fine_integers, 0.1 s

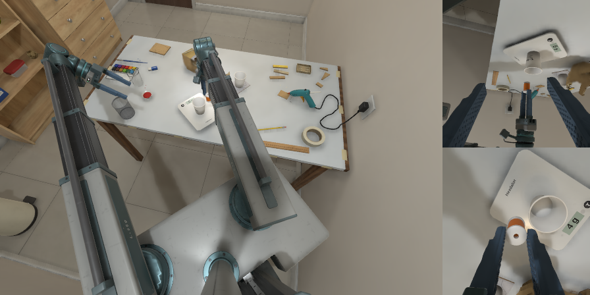R 592 -319 171, -1 0 -100, 87 50 -1, 27. L 734 4 250, -41 -62 -67, 89 -43 -14, 80. Camera 16 -34 851, 39 -24 -89, -53 -85 0
59153,-31892,17104,-15658,-27118,172,2713,73373,405,25044,21671,14495,-10757,8000

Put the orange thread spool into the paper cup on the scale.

62083,-29447,17127,-15666,-27126,92,2431,73373,392,25090,21675,14505,-10750,8000
